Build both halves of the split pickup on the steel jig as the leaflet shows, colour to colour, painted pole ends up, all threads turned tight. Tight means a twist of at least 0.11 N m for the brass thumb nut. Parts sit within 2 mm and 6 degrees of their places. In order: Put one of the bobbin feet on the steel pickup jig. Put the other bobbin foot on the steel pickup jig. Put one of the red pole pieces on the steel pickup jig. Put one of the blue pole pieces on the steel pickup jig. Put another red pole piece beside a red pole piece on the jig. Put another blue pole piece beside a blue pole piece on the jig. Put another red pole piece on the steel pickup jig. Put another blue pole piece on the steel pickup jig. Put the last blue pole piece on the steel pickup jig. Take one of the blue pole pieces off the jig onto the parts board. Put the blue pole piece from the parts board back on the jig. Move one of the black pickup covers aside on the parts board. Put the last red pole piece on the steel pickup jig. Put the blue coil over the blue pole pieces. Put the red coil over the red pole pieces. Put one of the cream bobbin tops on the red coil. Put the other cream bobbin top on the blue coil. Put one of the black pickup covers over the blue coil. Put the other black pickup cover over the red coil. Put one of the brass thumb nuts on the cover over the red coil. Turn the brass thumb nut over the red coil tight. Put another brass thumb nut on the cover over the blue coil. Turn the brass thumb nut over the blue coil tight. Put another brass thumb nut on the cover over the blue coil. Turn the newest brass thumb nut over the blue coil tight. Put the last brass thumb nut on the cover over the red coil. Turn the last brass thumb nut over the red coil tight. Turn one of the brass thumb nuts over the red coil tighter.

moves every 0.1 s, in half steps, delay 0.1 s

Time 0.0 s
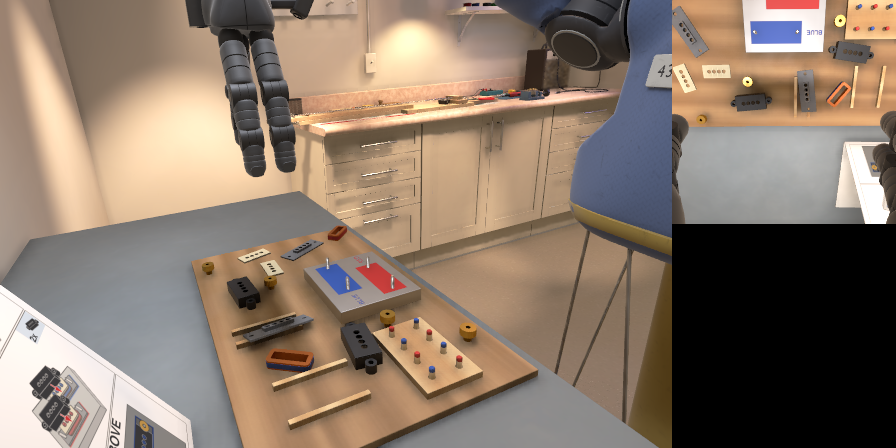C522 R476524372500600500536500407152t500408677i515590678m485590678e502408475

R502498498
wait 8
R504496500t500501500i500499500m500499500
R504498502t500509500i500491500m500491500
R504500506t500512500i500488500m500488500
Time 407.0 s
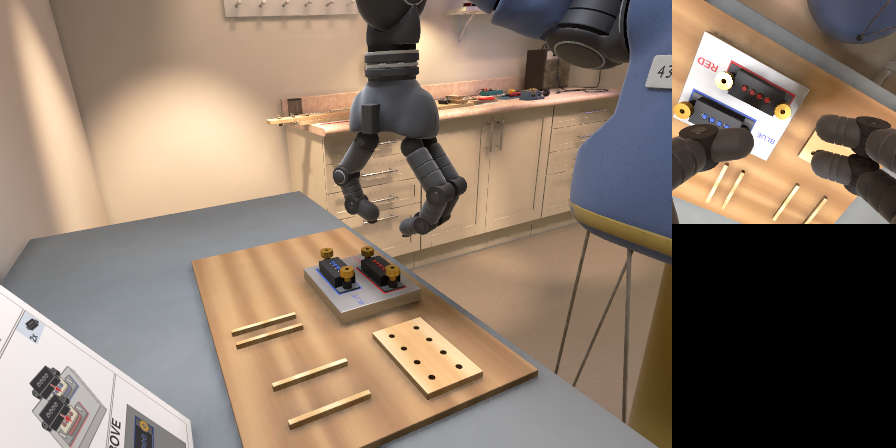C522 R517551376499600500577500436044t500466659i515533660m485533660e489429473

R523454513
R523476513
R516490507
hold
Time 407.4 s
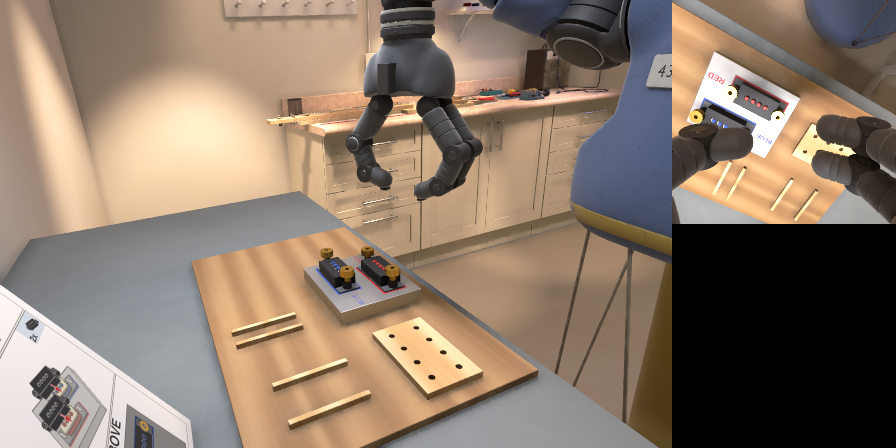C522 R521543379499600500577501436045t500466659i515533660m485533660e493423477

hold
hold
hold
hold
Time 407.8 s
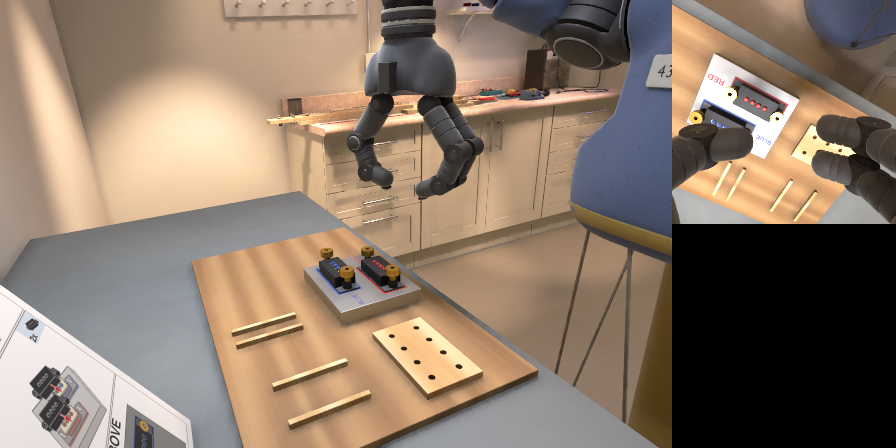C522 R521542379500600500577501436045t500466659i515533660m485533660e493423477

hold
hold
hold
hold
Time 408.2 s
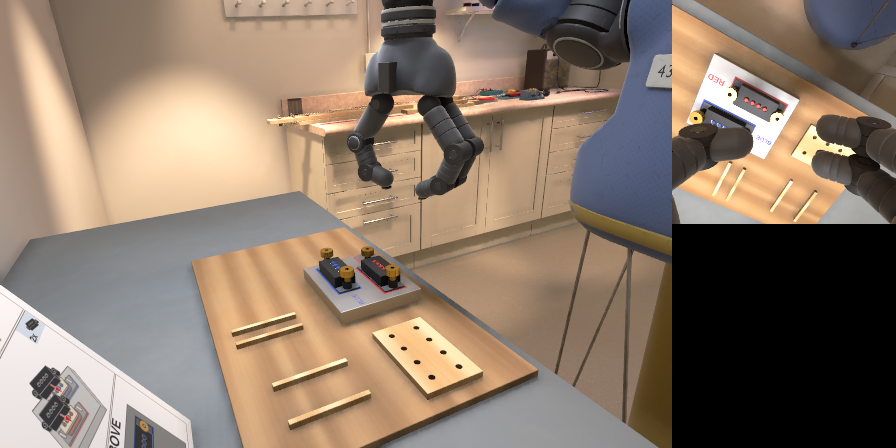C522 R521542379500600500577501436045t500466659i515533660m485533660e493423477

hold
hold
hold
hold
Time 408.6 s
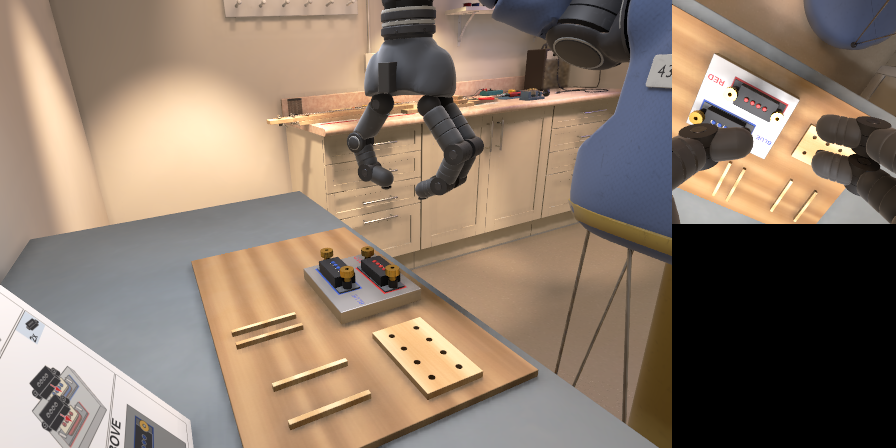C522 R521542379500600500577501436045t500466659i515533660m485533660e493423477

done
